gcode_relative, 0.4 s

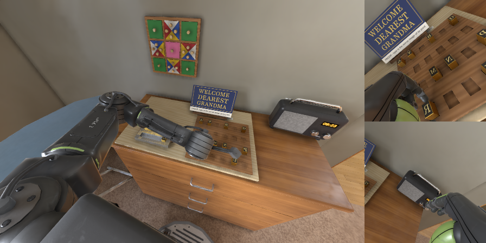R 436 -307 352, 0 0 -100, 100 0 0, 96, tips 15 -12 123, 21 106 124, 4 106 125, -13 107 122, -28 104 102. L 411 69 42, 0 0 -100, -99 -13 0, 20, tips 15 -22 124, 16 -71 126, 6 -43 74, -10 -40 66, -21 -39 60. Base. Head 24 45. Camera 97 31 534, 65 28 -71, 40 -92 0

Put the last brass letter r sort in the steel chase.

T2 G91 G1 X0.5 Y-0.1 Z-0.7 A0.0 B0.1 C-0.2 S13.1
T2 M100 (thumb) -0.1 -5.3 -0.7
T2 M100 (index) 0.1 6.1 0.0
